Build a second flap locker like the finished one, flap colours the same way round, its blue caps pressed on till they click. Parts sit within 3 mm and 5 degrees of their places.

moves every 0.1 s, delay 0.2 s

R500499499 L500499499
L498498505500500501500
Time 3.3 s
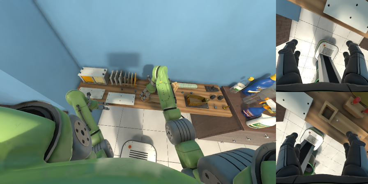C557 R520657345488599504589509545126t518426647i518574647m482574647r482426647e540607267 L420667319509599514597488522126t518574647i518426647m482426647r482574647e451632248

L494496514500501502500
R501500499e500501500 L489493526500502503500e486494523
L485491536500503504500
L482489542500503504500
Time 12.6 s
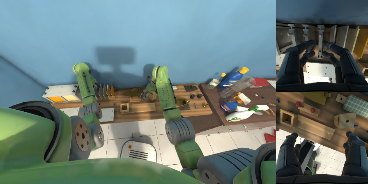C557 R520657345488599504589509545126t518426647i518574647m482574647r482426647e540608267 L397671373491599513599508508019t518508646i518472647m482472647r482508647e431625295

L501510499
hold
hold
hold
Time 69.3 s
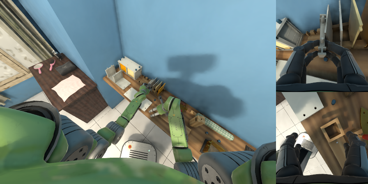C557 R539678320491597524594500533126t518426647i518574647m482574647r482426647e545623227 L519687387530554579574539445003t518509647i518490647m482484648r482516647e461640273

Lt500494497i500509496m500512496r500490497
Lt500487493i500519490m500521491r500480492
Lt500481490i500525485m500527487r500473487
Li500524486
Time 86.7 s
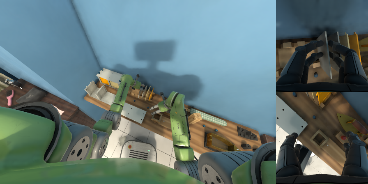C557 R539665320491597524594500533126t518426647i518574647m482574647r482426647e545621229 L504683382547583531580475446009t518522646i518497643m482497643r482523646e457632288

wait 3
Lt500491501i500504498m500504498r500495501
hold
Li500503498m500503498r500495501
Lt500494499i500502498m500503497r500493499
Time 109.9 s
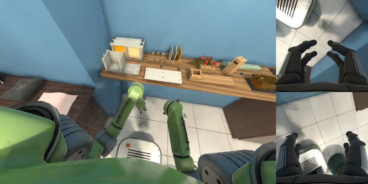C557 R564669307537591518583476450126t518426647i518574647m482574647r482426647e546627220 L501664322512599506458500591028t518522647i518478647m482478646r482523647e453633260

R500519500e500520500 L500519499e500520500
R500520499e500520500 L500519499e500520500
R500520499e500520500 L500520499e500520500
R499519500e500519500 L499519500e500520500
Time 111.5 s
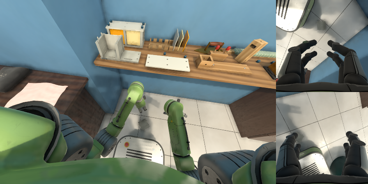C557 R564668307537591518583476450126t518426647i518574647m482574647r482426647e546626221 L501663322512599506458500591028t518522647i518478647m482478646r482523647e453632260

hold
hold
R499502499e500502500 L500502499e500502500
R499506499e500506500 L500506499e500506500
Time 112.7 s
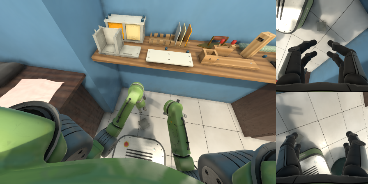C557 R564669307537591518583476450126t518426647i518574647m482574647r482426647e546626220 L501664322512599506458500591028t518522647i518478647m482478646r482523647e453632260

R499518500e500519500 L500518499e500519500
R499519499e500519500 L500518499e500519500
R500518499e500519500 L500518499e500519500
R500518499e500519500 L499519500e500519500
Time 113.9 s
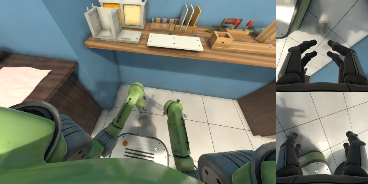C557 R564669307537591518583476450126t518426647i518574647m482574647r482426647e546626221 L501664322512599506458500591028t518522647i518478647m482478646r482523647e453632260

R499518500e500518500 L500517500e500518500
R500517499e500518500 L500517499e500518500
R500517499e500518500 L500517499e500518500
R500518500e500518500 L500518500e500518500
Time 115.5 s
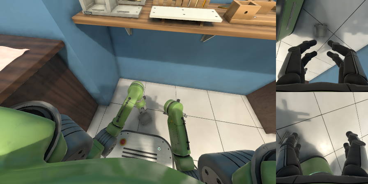C557 R564668307537591518583476450126t518426647i518574647m482574647r482426647e546626221 L501663322512599506458500591028t518522647i518478647m482478646r482523647e453632260

hold
hold
L501511499t500505500i500494500m500494500r500505500
L503523500t500511500i500489500m500489500r500510500
L504536501500499500500t500516500i500484500m500484500r500515500
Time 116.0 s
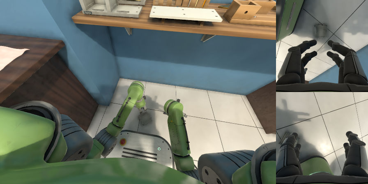C557 R564668307537591518583476450126t518426647i518574647m482574647r482426647e546627221 L501663322512599506458500591029t518522647i518478647m482478646r482523647e453633260

L505545500t500517500i500482500m500482500r500518500
L506550500t500517500i500482500m500482500r500519500
L507550500501499499500t500517500i500482500m500482500r500519500
L506550500t500518500i500482500m500482500r500518500
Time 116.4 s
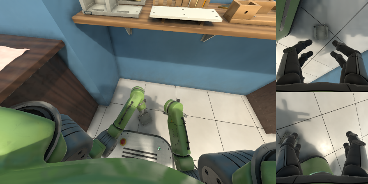C557 R564668307537591518583476450126t518426647i518574647m482574647r482426647e546627221 L503680322512599505458500591065t518541647i518460647m482460647r482540647e452639258

L506550500501499499500t500516500i500481500m500481500r500518500
L506551500501499500500t500518499i500481499m500481499r500518499
L506550500501499500500t500511500i500486499m500486499r500514499
L506550500501499499500t500506500
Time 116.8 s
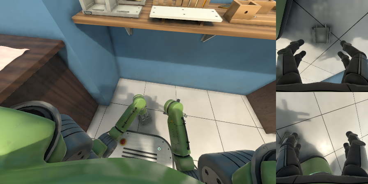C557 R564668307537591518583476450126t518426647i518574647m482574647r482426647e546627221 L506702322512599505456500590110t518563647i518437647m482437647r482563648e452642258

L506549501501499499500t500505500m500497500
L505540500t500503499
L503528500
L501514500t501499500
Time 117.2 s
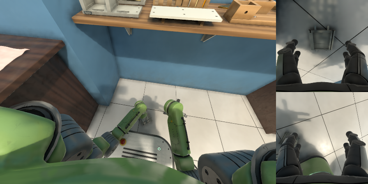C557 R564668307537591518583476450126t518426647i518574647m482574647r482426647e546627221 L508724322512599506455500589126t518574647i518426646m482426646r482574646e455644261

L501504500
hold
L500500500500499500500
hold
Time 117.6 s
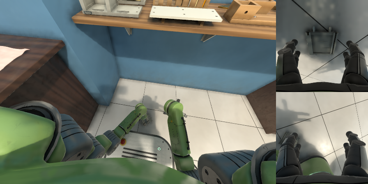C557 R564668307537591518583476450126t518426647i518574647m482574647r482426647e546627221 L509729322512599506455500589126t519574646i518426646m482426646r482574646e455644261

hold
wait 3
L501499500
hold
hold
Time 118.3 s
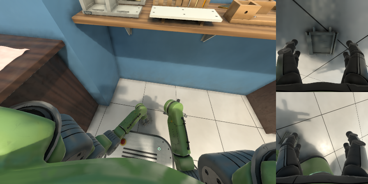C557 R564668307537591518583476450126t518426647i518574647m482574647r482426647e546627221 L509729322512599506454500589126t519574647i518426646m482426646r482574646e455644262

L500500500
hold
L500502500
L500506501
L500511501
L500515500
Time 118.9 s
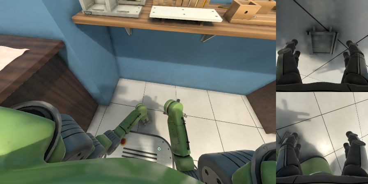C557 R564668307537591518583476450126t518426647i518574647m482574647r482426647e546627221 L509730323512599506454500589126t519574647i518426646m482426646r482574646e456644262

L500516499
L500516500
L500515500501500500500
L500514500
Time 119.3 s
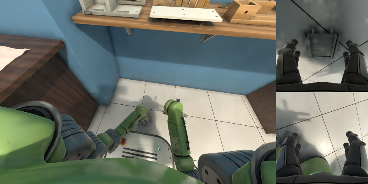C557 R564668307537591518583476450126t518426647i518574647m482574647r482426647e546627221 L510736323512599506454500589126t519574647i518426646m482426646r482574646e457644264

L500513500
L500510500
L499506499
L500502500
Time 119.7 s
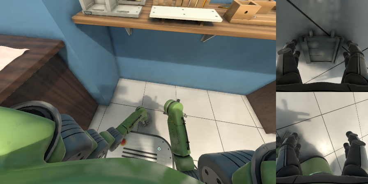C557 R564668307537591518583476450126t518426647i518574647m482574647r482426647e546627221 L509743323512599507454499589126t519574647i518426646m482426646r482574646e459644266

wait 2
Lt500497500i500504500m500504500r500497500
Lt500495500i500506500m500506500r500495500
Lr500495500
Lt500496500i500506501m500505500r500495500
Lt500496500i500507501m500505500r500495500
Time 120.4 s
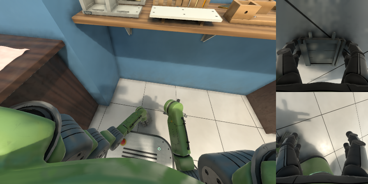C557 R564668307537591518583476450126t518426647i518574647m482574647r482426647e546627221 L510744323512599507454499589125t519570647i518429646m482431647r482570647e460644267

Lm500505500r500495500
Lt500497500i500507501m500501500r500496500
Lt500496500i500507501m500499500r500501500
Lr500501500
Lt500496500i500507500
Lt500500501i500504501m500503501r500498501
Lt500492502i500515503m500515503r500486503
Lt500484503i500526504m500526503r500474503
Lt500478502i500534502m500532502r500468501
Lr500469501
Lm500532502
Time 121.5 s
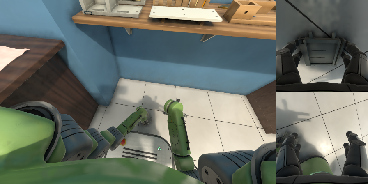C557 R564668307537591518583476450126t518426647i518574647m482574647r482426647e546627221 L510744323512599507454500589110t519562647i518436646m482436647r482562647e460644267

Li500534502
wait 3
L500500500
L500497500
L500494500
L500489500
L501486501
L500485500
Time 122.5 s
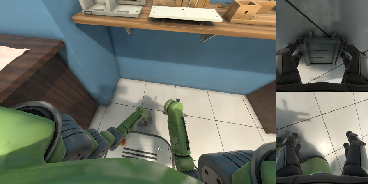C557 R564668307537591518583476450126t518426647i518574647m482574647r482426647e546627221 L509743323512599507454499589110t519562647i518436646m482436647r482562647e459644266

L500484500
L500485500
L501485501
L500488500
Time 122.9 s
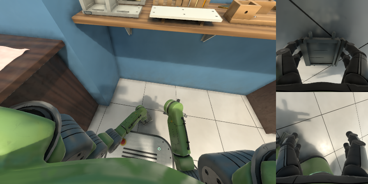C557 R564668307537591518583476450126t518426647i518574647m482574647r482426647e546627221 L509736323512599507454499589110t519562647i518436646m482436647r482562647e457644263

L500491500
hold
hold
hold
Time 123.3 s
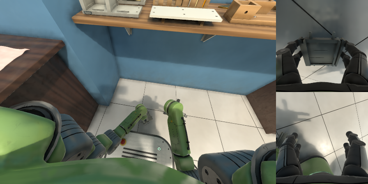C557 R564668307537591518583476450126t518426647i518574647m482574647r482426647e546627221 L509732323512599507454499589110t519562647i518436646m482436647r482562647e456644262

L494493501500502503500
L487485502499503508500
L480478504499505513500
L476473505499506516500
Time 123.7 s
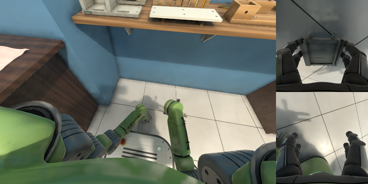C557 R564668307537591518583476450126t518426647i518574647m482574647r482426647e546627221 L508730323509599506456498590110t519562647i518436646m482436647r482562647e456644262

L473470505499507518500
L472470505499507518500
L472470506499507518500
L471470505498507519500
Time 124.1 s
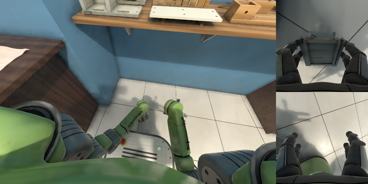C557 R564668307537591518583476450126t518426647i518574647m482574647r482426647e546627221 L498720325489599506464491593110t519562647i518436646m482436647r482562647e457643263

L472470505498507519500e505500505
L472471505499507519500
L472470505499507519500
R499499499 L471470505498507519500
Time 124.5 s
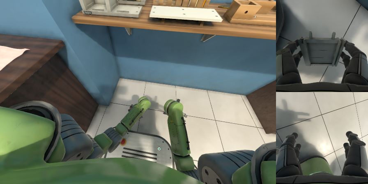C557 R564667307537591518583476450126t518426647i518574647m482574647r482426647e546626221 L484705327461592507479484597110t519562647i518436646m482436647r482562647e458641265

L471471505499507519500
L471471504499507519500
L472471504499507519500
L472471505499507519500
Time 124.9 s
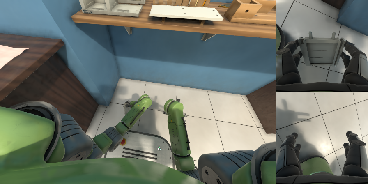C557 R564667307537591518583476450126t518426647i518574647m482574647r482426647e546626221 L471692330439578511495482598110t519562647i518436646m482436647r482562647e459640264

L472472504498507518500
L471472504498507518500
L471472504499507519500
L472472504499507519500
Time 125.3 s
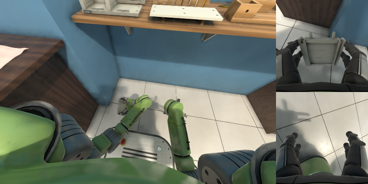C557 R564667307537591518583476450126t518426647i518574647m482574647r482426647e546626221 L459681332423562516508484598110t519562647i518436646m482436647r482562647e457640263

L471472504499507518500
L471472504499507518500
L471472504499507518500
L472473503500507518500
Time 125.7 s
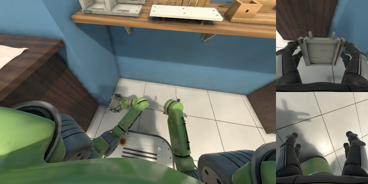C557 R564667307537591518583476450126t518426647i518574647m482574647r482426647e546626221 L446668334412540524522490597110t519562647i518436646m482436647r482562647e454641259

L477478502500506515500
L484483502500505511500
L492491501500503506500
L498497500
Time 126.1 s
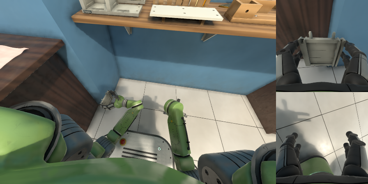C557 R564667307537591518583476450126t518426647i518574647m482574647r482426647e546626221 L435656336407518533533497594110t519562647i518436646m482436647r482562647e449642253

hold
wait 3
L499500500
hold
hold
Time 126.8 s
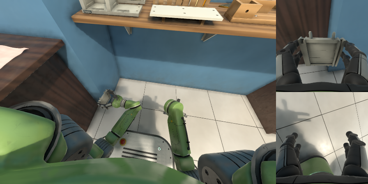C557 R564667307537591518583476450126t518426647i518574647m482574647r482426647e546626221 L433654337407513535535499594110t519562647i518436646m482436647r482562647e447642251

hold
R500499500 L500499499
R500497500e500494499 L500497499e500498500
R500493500e500490499 L500493500e500494500
R500490500e500489500 L500489500e500490500
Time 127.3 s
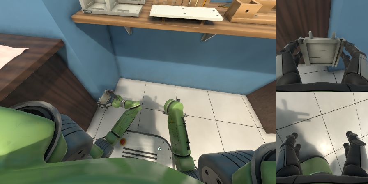C557 R564667307537591518583476450126t518426647i518574647m482574647r482426647e546626221 L433654337407513535535499594110t519562647i518436646m482436647r482562647e447642251

R500487500e500487500 L500487499e500487500
R500484500e500484500 L500484499e500484500
R500481499e500482500 L500481500e500482500
R500478499e500481500 L500478500e500481500
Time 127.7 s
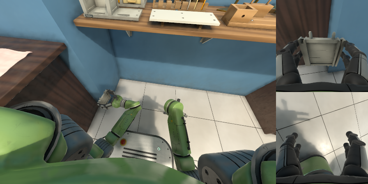C557 R564667307537591518583476450126t518426647i518574647m482574647r482426647e546625221 L433654337407513535535499594110t519562647i518436646m482436647r482562647e447642251

R500475500e500479501 L500475500e500480500
R500476500e500479501 L500476500e500480500
R500478500e500479500 L500478500e500480500
R500480500e500480500 L500479499e500480500
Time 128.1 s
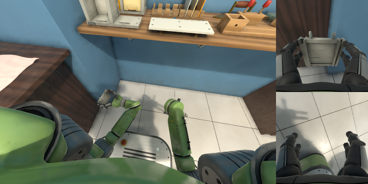C557 R564666307537591518583476450126t518426647i518574647m482574647r482426647e546625221 L433652337407513535535499594110t519562647i518436646m482436647r482562647e447642251

R500481499e500481500 L500480499e500480500
R500480499e500480500 L500480500e500480500
R500479500e500479500 L500479500e500480500
R500481500e500480500 L500480499e500480500
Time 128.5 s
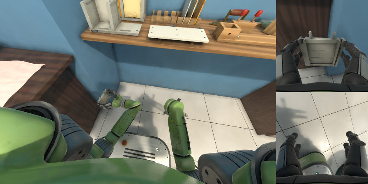C557 R564666307537591518583476450126t518426647i518574647m482574647r482426647e546625221 L433652337407513535535499594110t519562647i518436646m482436647r482562647e447642251

R500480500e500480500 L500480499e500480500
R500480500e500480500 L500480500e500480500
R500479499e500480500 L500479500t500481502i500534502e500480500
R500479499e500481500 L500479500e500480500
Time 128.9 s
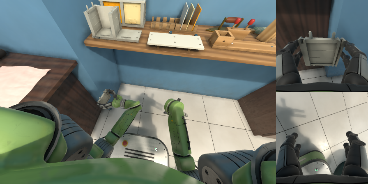C557 R564666307537591518583476450126t518426647i518574647m482574647r482426647e546625221 L433652337407513535535499594110t519562647i518436646m482436647r482562647e447642251

R500479499e500480500 L500479499e500480500
R500481500e500480500 L500480499e500480500
R500480500e500480500 L500480500e500480500
R500480500e500480500 L500480500e500480500
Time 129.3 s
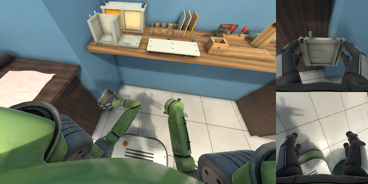C557 R564666307537591518583476450126t518426647i518574647m482574647r482426647e546625221 L433652337407513535535499594110t519563647i518437647m482436647r482562647e447642251

R500480499e500480500 L499480499e500480500
R499480499e500480500 L500480499e500480500
R499480499e500480500 L500480500e500480500
R500480500e500481500 L500480500e500480500
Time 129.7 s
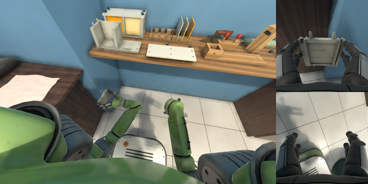C557 R564666307537591518583476450126t518426647i518574647m482574647r482426647e546625221 L433652337407513535535499594110t519563647i518437647m482436647r482562647e447642251

R500480500e500480500 L500479499e500480500
R500478500e500479500 L500478499e500480500
R500479499e500480500 L500479500e500480500
R500480499e500481500 L500480500e500480500
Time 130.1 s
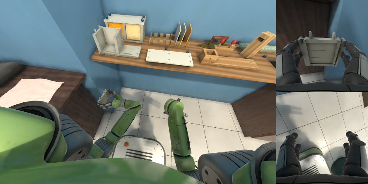C557 R564666307537591518583476450126t518426647i518574647m482574647r482426647e546626221 L433652337407513535535499594110t519563647i518437647m482436647r482562647e447643251

R500481500e500481500 L500480499e500481500
R500481500e500481500 L500481499e500481500
R500479499e500480500 L500479500e500481500
R500480499e500480500 L500479500e500481500
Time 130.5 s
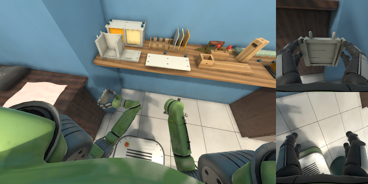C557 R564666307537591518583476450126t518426647i518574647m482574647r482426647e546625221 L433652337407513535535499594110t519563647i518437647m482436647r482562647e447642251

R500482500e500482500 L500481499e500481500
R500481500e500482500 L500481499e500481500
R500480499e500481500 L500480499e500481500
R500480499e500481500 L499480500e500481500
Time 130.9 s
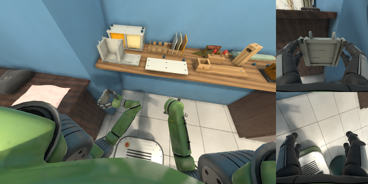C557 R564666307537591518583476450126t518426647i518574647m482574647r482426647e546625221 L433652337407513535535499594110t519563647i518437647m482436647r482562647e447642251

R500481499e500481500 L499481500e500481500
R500481500e500481500 L500482499e500481500
R500481500e500481500 L500481499e500481500
R500480499e500481500 L500480499e500481500
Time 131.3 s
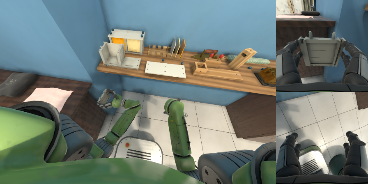C557 R564666307537591518583476450126t518426647i518574647m482574647r482426647e546626221 L432652337407513535535499594110t519563647i518437647m482436647r482562647e447643251

R500481499e500481500 L500480499e500481500
R500481499e500481500 L500480499e500481500
R499481500e500481500 L500481500e500481500
R499483500e500482500 L500483500e500481501
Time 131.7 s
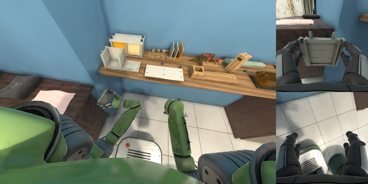C557 R564666307537591518583476450126t518426647i518574647m482574647r482426647e546626221 L433652337407513535535499594110t519563647i518437647m482436647r482562647e447643251

R500486499e500483499 L500486499e500482500
R500489499e500487499 L500489499e500486500
R500493499e500492500 L500492499e500491500
R500496500e500496500
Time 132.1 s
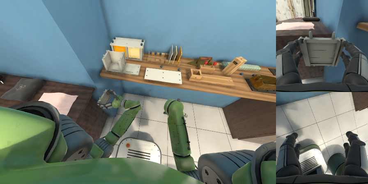C557 R564667307537591518583476450126t518426647i518574647m482574647r482426647e546625221 L433654337407513535535499594110t519563647i518437647m482436647r482562647e447642251

hold
hold
hold
R500497499 L500497500
R500494499e500496500 L500494500e500496500
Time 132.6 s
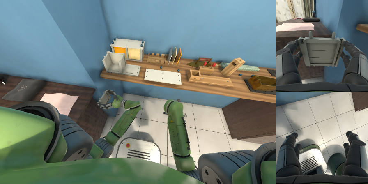C557 R564668307537591518583476450126t518426647i518574647m482574647r482426647e546625221 L433654337407513535535499594110t519563647i518437647m482436647r482562647e447642251

R500490499e500491500 L500490499e500491500
R500486500e500486500 L500486499e500486500
R500482499e500483500 L499481499e500483500
R500478499e500481501 L499477499e500482500
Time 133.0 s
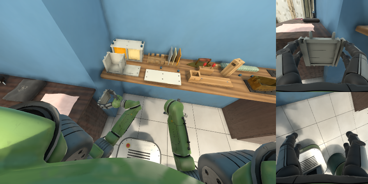C557 R564667307537591518583476450126t518426647i518574647m482574647r482426647e546624221 L433654337407513535535499594110t519563647i518437647m482436647r482562647e447641251

R500477499e500480501 L500477499e500482500
R499479500e500481501 L500479499e500482500
R499481499e500482500 L500480500e500482500
R500482499e500482500 L500482500e500482500
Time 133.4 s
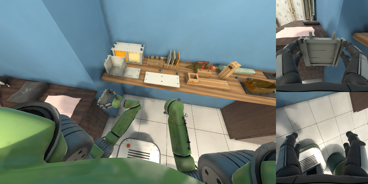C557 R564665307537591518583476450126t518426647i518574647m482574647r482426647e546624221 L433652337407513535535499594110t519563647i518437647m482436647r482562647e447641251

R500481499e500482500 L500481499e500482500
R500481499e500482500 L500481499e500482500
R500482499e500482500 L500481499e500482500
R500482499e500482500 L500482499e500482500
